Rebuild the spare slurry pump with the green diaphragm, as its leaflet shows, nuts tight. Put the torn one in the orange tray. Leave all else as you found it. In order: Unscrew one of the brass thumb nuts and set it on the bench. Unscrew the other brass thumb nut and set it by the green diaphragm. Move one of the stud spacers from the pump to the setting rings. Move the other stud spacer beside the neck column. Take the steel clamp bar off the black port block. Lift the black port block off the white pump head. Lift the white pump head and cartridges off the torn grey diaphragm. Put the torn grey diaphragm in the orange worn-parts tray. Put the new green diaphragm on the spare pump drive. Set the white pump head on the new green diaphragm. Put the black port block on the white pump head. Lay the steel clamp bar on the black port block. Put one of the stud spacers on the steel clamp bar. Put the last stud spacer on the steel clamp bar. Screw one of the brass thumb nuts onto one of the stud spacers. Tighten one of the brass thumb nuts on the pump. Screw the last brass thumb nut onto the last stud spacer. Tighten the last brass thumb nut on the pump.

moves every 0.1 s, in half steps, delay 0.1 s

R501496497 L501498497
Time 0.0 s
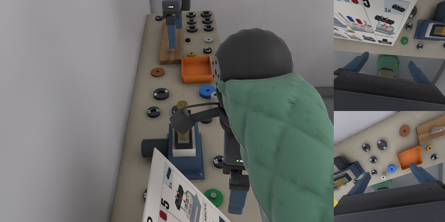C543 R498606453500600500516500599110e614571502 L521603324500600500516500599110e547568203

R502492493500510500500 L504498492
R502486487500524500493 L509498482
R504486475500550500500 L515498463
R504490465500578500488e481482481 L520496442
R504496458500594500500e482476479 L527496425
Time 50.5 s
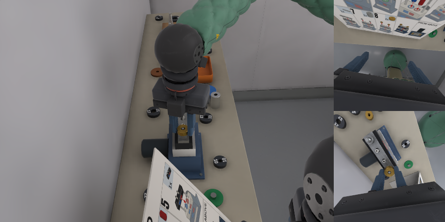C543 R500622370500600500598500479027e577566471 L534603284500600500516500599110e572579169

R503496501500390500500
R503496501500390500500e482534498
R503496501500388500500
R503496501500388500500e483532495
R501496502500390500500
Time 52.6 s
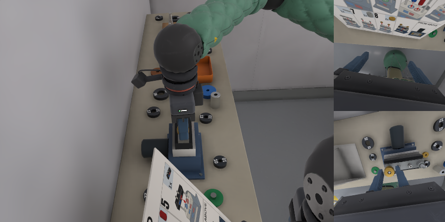C543 R500622370500600500495500600034e573580472 L534603284500600500516500599110e572579169

R503496501501612502500
R503496501501612502500e501478491
R503498501498608501500
R503496501498612501500e503476490
R503498503500610500500
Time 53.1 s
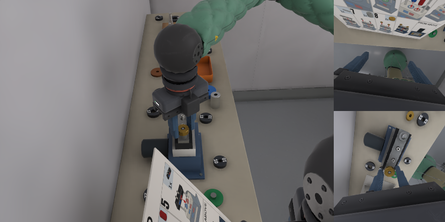C543 R500622370500600501584500554034e575573472 L534603285500600500516500599110e572579169

R503494501500612500500e502472487
R503496501500612500500
R503496501500612500500
R503498501500612500500e503474484
R501496502500610500500
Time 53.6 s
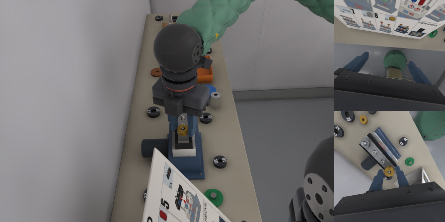C543 R500622370500600500589500454034e578565470 L534603284500600500516500599110e572579169

R503496501501608502500e505470483
R503498503501610502500
R503496501500610500500e503468480
R503498501500610500500
R503496501500610500500
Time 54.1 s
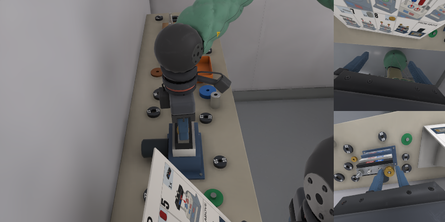C543 R500622370500600500495500400034e581555467 L534603285500600500516500599110e572579169

R503496501500610500500e506464475
R501496504500612500500
R503496501500612500500
R503498501500612500500e505460466
R503496501500602500500
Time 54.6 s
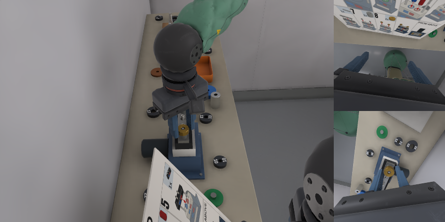C543 R500622370500600500411500455034e585543461 L534603284500600500516500599110e572579169

R503496501501566502500
hold
R501498504500502500500
R501496504500500500466
hold
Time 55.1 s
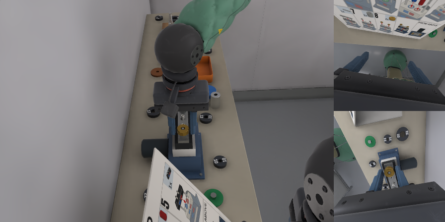C543 R500622370500600500400500502034e588537457 L534603284500600500516500599110e572579169

hold
hold
R501496502500492500500
R503496501500452500500
R502496499498412501500
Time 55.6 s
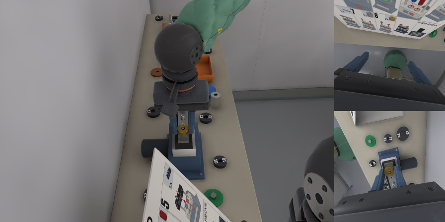C543 R500622370500600500400500502027e588537457 L534603285500600500516500599110e572579169

R502496499498392501500e471554521
R502496499498388501500
R502496499500386500500
R503496501500386500500e474552516
R502496499498388501500
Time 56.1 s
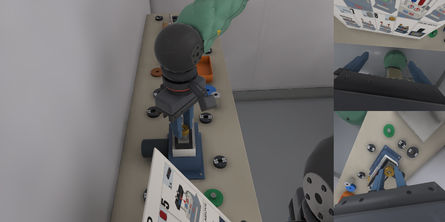C543 R500622370500600501441500419027e583549464 L534603285500600500516500599110e572579169

R503496501497388499500e476548511
R503496501499388498500
R503496501498388501500
R503496501498388501500e479544505
R503496501498388501500
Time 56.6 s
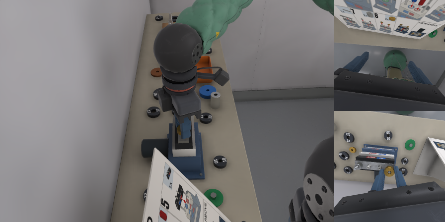C543 R500622370500600500541500409027e579560469 L534603284500600500516500599110e572579169

R503496501498392501500
R503496501500390500500e479540501
R503496501500390500500
R503496501500390500500e480538498
R501496502500390500500
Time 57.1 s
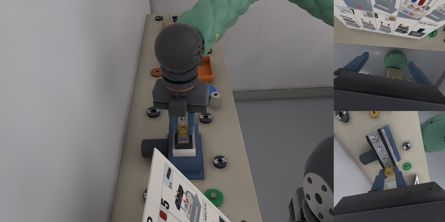C543 R500622370500600500599500490027e576569471 L534603285500600500516500599110e572579169

R501496502500390500500e484532497
R501496502500390500500
R501496502500390500500e484532497
R501496502500392500500
R501496502500388500500e483530493
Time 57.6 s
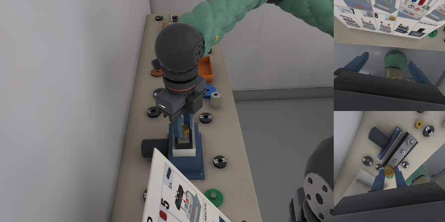C543 R500622370500600500567500574027e574577472 L534603284500600500516500599110e572579169

R501496502500388500500
R501496502500392500500
R501496502500390500500e484526491
R501496502500396500510
R501496502500436500507
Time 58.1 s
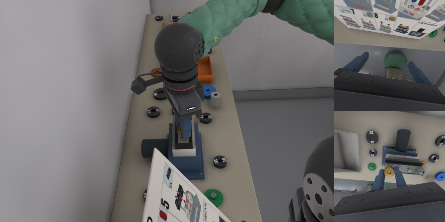C543 R500622370500600500469500595027e572584473 L534603284500600500516500599110e572579169

hold
hold
hold
hold
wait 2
R504498501500546500500
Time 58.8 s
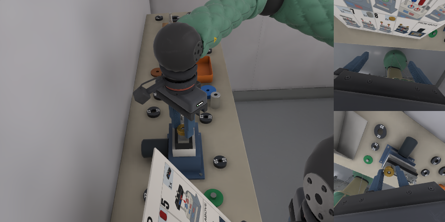C543 R500621370500600500435500576034e571585473 L534603284500600500516500599110e572579169

R504498501500592500500e500484494
R503496501500608500500
R503494501501612502500
R503498501500610500500e502480493
R503498501500610500500
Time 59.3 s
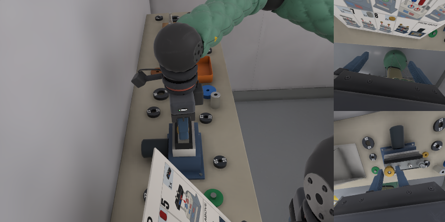C543 R500621370500600500505500600034e572581472 L534603284500600500516500599110e572579169

R503496501500610500500
R503496501500610500500e501480491
R503496501500612500500
R503496501501612502500e503476490
R503498501501610502500
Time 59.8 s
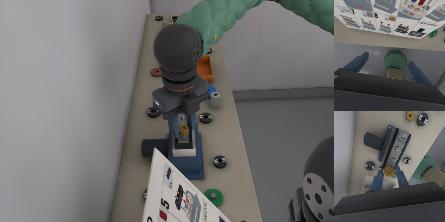C543 R500621370501600500589499545034e575573471 L534603285500600500516500599110e572579169

R503496501500610500500e503476490
R503498501498612501500
R501496504501610502500e504472488
R503498503500610500500
R503496501500612500500e503472484
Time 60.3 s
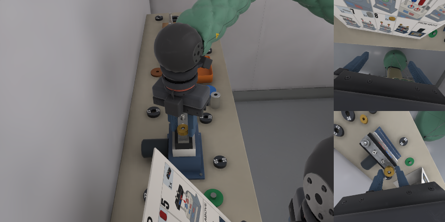C543 R500622370500600500584500447034e578565470 L534603285500600500516500599110e572579169

R503498501500610500500
R503494501500612500500e504468482
R503496501500612500500
R503496501501610502500
R503498501501610502500e505466477
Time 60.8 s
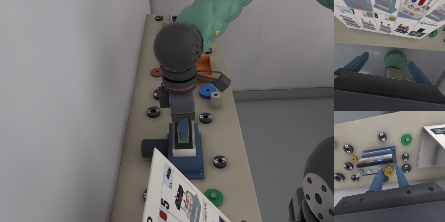C543 R500621370501600500506500400034e581555467 L534603284500600500516500599110e572579169

R503498501500608500500
R503496501500610500500e505464473
R503496503500604500500
R503496503500566500500
hold
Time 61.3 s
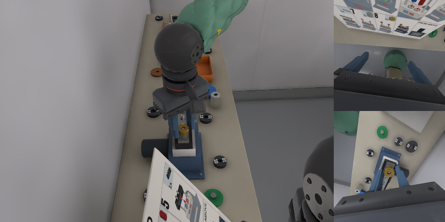C543 R500621370500600500412500453034e585544462 L534603284500600500516500599110e572579169

hold
R501498502500500500466
R503496501
hold
hold
